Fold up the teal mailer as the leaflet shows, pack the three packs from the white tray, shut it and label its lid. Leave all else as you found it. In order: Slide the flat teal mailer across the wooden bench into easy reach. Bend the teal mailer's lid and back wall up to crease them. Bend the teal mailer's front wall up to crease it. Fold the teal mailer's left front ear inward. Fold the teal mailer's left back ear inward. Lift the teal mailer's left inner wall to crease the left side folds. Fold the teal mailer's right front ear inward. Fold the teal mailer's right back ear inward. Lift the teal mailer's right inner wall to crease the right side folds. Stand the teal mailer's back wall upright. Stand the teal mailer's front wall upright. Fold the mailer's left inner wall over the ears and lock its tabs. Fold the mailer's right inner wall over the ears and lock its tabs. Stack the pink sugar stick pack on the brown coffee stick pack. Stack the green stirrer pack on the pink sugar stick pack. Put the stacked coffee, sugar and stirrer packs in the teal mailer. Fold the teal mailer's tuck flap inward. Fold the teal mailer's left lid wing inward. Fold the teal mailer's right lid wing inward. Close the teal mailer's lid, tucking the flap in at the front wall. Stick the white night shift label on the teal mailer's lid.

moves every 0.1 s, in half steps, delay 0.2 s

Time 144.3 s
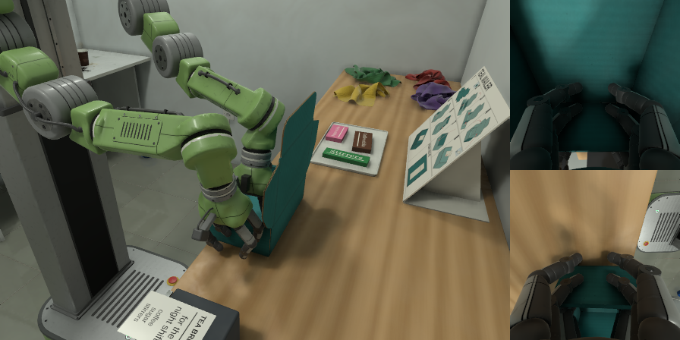C531 R491618383514597521409505541036t519474647i518526647m482525646r482473647e413556404 L498622397491597477591498459035t518526646i518474645m482472647r482525647e454547469

R502500501
R500500500m500502501 L496518500m500501501
Li500499503
Lt500500501r500503500
Rm500502500 Lm500502500
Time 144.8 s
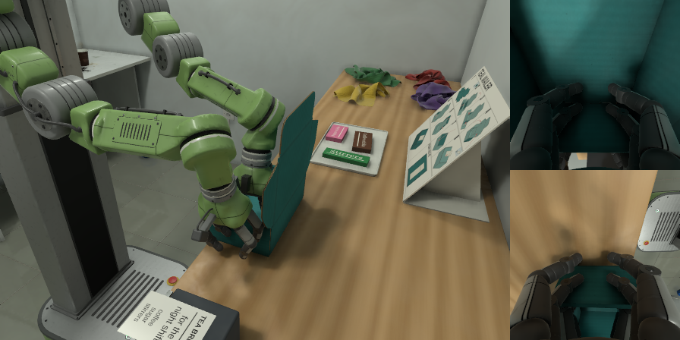C531 R491618383515597521409505542036t519474647i518526647m482526647r482474647e413556404 L498622397491597476591498459035t518526646i518474645m482472647r482526647e454547469

hold
R501494498503500499500t500505500i500494500m500495500r500505500 Lm500502499
R499486493505500498500 Lm500503499
R501476489508500497500t500505500i500494500r500505500 Li500498503
R499468488509500495500t500505500i500494500m500494500r500505500 Lt500501500m500503498r500501500
R500458491511500494500t500505500i500494500m500495500r500505500 Lm500504498
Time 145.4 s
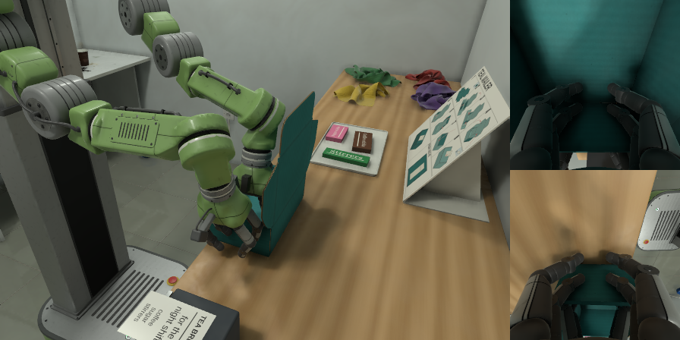C531 R491616383516596523409505542029t519478647i518523647m482523647r482477647e413556403 L498622397491597477591498459035t518526647i518474646m482472648r482527647e454547469

R501454498513500495500t500505500i500494500m500494500r500505500
R505456504511500494500t500505500i500494500m500494500r500505500 Lr500501500
R507462514509500495500t500505500i500494500m500494500r500505500 Lr500499500
R509474519507500499500t500505500i500493500m500494500r500505500 Lm500501500
R510490525504500500500t500505500i500493499m500494500r500505500
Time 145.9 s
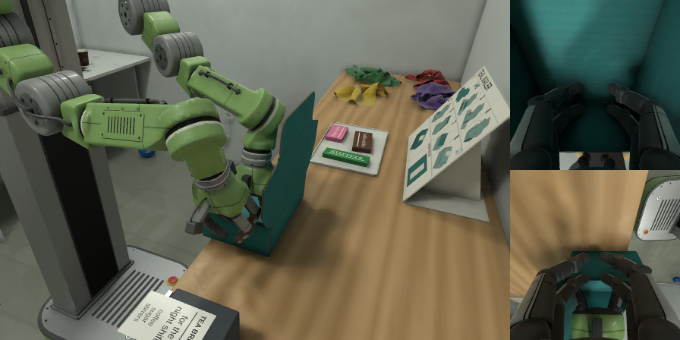C531 R492605382521592533410505542011t519486647i518514647m482514647r482484647e413553400 L498622397491597477591499459035t518526647i518475646m482475646r482527647e454547469

R510504520t500505500i500493499m500494500r500505500 Li500497504m500500501
R506512511t500505500m500494500r500506500
R501512503t500505500r500506500
Rt500502499m500498499r500502499 Li500497503
R501506498t500505498i500492497m500493497r500506497
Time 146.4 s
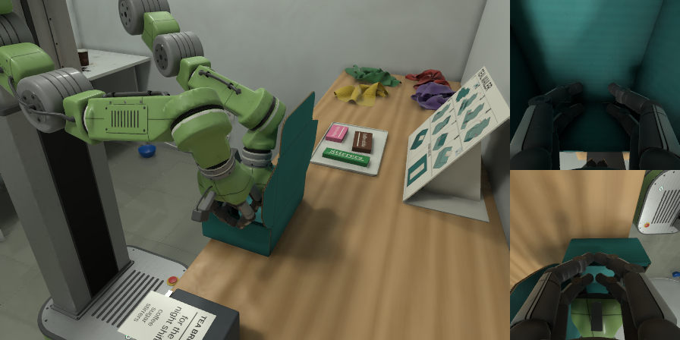C531 R494603387521591535410505543000t519492647i518506647m482507647r482491647e414552401 L498622397491597477591499459035t518526647i518474647m482475647r482526647e455547468

R501510498t500505498r500506497 Li500496503m500499500
R500512500
R500514500t500505498
R500514500 Lr500499500
R500514500
